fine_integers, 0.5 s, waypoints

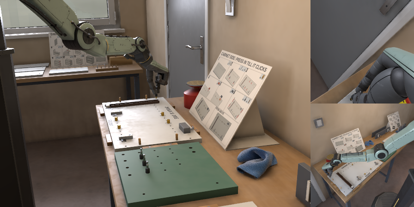R 108 752 36, 0 1 -100, 33 95 1, 0, tips 20 42 149, 22 62 150, 8 54 76, -13 52 68. Base. Camera 1021 -616 457, -54 79 -28, 83 55 -4
10819,75202,3607,-5186,-30968,-98,0,1986,4197,14886,2239,6197,15013,828,5431,7595,-1338,5191,6767,0,0,0

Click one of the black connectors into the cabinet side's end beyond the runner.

10803,75128,3181,-5189,-30969,-102,0,2101,5462,14505,2344,5779,14808,830,5407,7616,-1336,5199,6769,2,-7,-1
